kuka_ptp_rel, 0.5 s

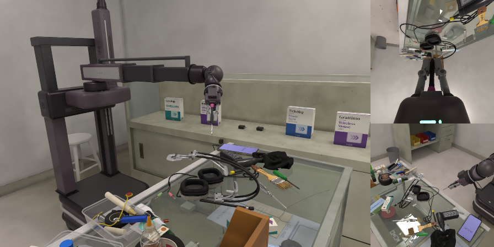R joints 0 192 183 -38 -71 67, 968 -118 177, 32 -58 -75, 87 48 0, 10. Torso joints 573. Camera 1438 -846 396, -61 75 -26, 78 63 -3

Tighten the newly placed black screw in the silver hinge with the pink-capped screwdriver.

PTP_REL {A1 -0.03, A2 0.1, A3 0.1, A4 -0.14, A5 0.05, A6 0.11}
GRIP(0.0)
SET_torso({t1 48.6})
